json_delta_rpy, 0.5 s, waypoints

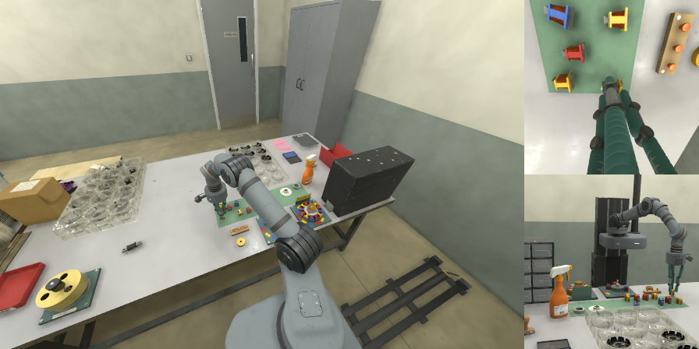R 646 124 55, 1 0 -100, -69 -73 0, 22. Base. Camera 20 138 820, 71 -28 -64, -37 -93 0

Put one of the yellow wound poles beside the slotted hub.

{"arm": {"position": {"x": -56.0, "y": -70.0, "z": 37.7}, "rotation": {"roll": 0.2, "pitch": 0.5, "yaw": -15.1}, "grip": 0.00}, "base": {"forward": 0.0, "left": -0.4, "turn_left": 0.0}}
